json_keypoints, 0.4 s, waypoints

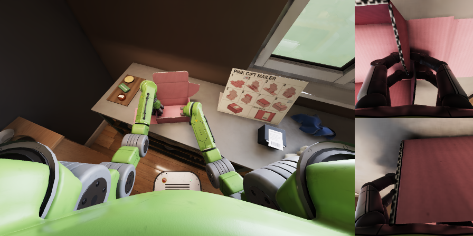R 568 -78 25, 52 3 -85, -5 100 0, 11, tips 18 -18 128, 18 9 126, -18 8 128, -18 -18 128. L 558 154 19, 0 -1 -100, 2 100 -1, 0, tips 19 -3 137, 18 -16 143, -18 -8 124, -18 9 125. Base. Head 0 60. Camera 100 0 745, 50 0 -87, 0 -100 0
{"right": {"points": [505.6, -81.4, 127.1, 569.1, -93.8, 24.8, 567.5, -62.5, 24.9], "thumb": [18.2, -18.3, 127.5], "index": [18.4, 9.1, 126.4], "middle": [-18.4, 7.9, 128.3], "ring": [-18.4, -17.7, 127.6]}, "left": {"points": [557.4, 155.8, 138.5, 558.0, 164.4, 18.4, 557.6, 144.5, 18.6], "thumb": [18.6, -2.6, 136.6], "index": [18.4, -16.5, 142.5], "middle": [-18.4, -8.1, 124.2], "ring": [-18.4, 8.8, 124.7]}, "base": [0.0, 0.0, 0.000], "head": [0.002, 1.049]}

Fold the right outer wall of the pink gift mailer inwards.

{"right": {"points": [505.5, -81.4, 128.8, 568.7, -88.2, 26.5, 567.7, -68.2, 26.6], "thumb": [18.2, -12.9, 125.8], "index": [18.4, 3.8, 123.0], "middle": [-18.4, -6.4, 119.0], "ring": [-18.4, -6.4, 122.4]}, "left": {"points": [557.6, 156.6, 137.5, 558.0, 165.6, 17.4, 557.7, 145.6, 17.6], "thumb": [18.3, -10.9, 130.2], "index": [18.4, -4.0, 138.0], "middle": [-18.4, 0.8, 119.1], "ring": [-18.4, -0.8, 118.3]}, "base": [0.1, 0.1, 0.000]}
